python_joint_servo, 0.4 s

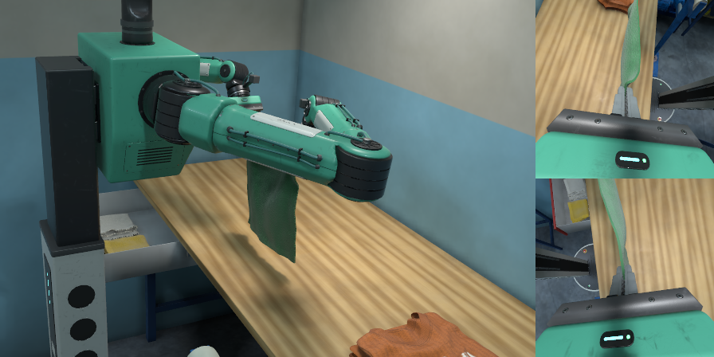R joints 82 60 -85 131 96 -61 -22, 429 -136 1135, 0 52 -85, 100 0 0, 3. L joints 65 61 -69 130 97 -60 -28, 429 126 1135, -1 -65 -76, -100 2 0, 3. Torso joints 781. Base. Camera -367 -1408 1696, 46 81 -37, 88 -47 6
right.servo_j([1.424, 1.051, -1.488, 2.291, 1.677, -1.069, -0.379])
right.gripper.move(0.003)
left.servo_j([1.127, 1.063, -1.205, 2.277, 1.699, -1.048, -0.488])
left.gripper.move(0.003)
torso.move(0.781)
base.move(0.000, 0.000, 0.000)

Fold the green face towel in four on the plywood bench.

right.servo_j([1.424, 1.051, -1.488, 2.290, 1.679, -1.069, -0.383])
right.gripper.move(0.000)
left.servo_j([1.127, 1.062, -1.205, 2.276, 1.701, -1.049, -0.491])
left.gripper.move(0.000)
